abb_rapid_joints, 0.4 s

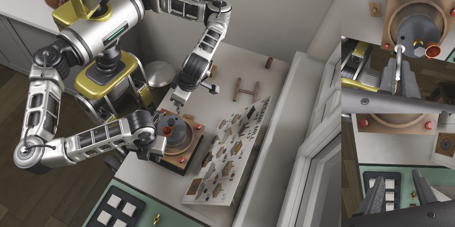R joints 81 51 -75 107 -93 100 119, 429 -221 233, 0 0 -100, 89 45 0, 46. L joints 92 12 -81 85 107 -100 89, 389 -17 279, -26 -5 -97, 22 -98 0, 9. Torso joints 458. Base. Camera 716 -427 1033, -36 40 -85, 78 62 -3
T_ROB_R: MoveAbsJ [81.1,51.0,-75.0,107.2,-93.1,99.5,118.6], vmax, fine, tool0;
T_ROB_R: g_MoveTo 45.7;
T_ROB_L: MoveAbsJ [91.9,11.6,-81.5,85.4,106.5,-99.8,89.3], vmax, fine, tool0;
T_ROB_L: g_MoveTo 9.1;
Set_torso [458.0];
Set_base [0.0,0.0,0.0];

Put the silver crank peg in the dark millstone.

T_ROB_R: MoveAbsJ [81.1,51.1,-75.0,107.2,-93.1,99.5,118.6], vmax, fine, tool0;
T_ROB_L: MoveAbsJ [91.1,10.6,-82.1,84.4,105.2,-98.8,88.5], vmax, fine, tool0;
T_ROB_L: g_MoveTo 0.0;
